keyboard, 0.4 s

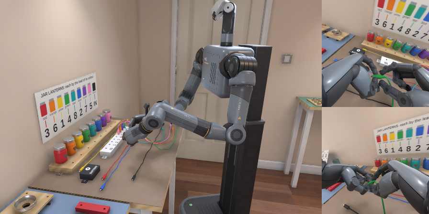R -120 474 1015, -20 64 -74, -98 -18 11, 1, tips 22 37 122, 25 64 124, 6 44 75, -13 40 66. L -128 490 991, -4 71 71, 91 -26 31, 0, tips 17 -35 107, 25 -56 109, 6 -45 64, -14 -43 57. Base. Camera 617, 0 31 95, 100 -1 0

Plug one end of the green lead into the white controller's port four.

R> x1 thumb 1 6 -1
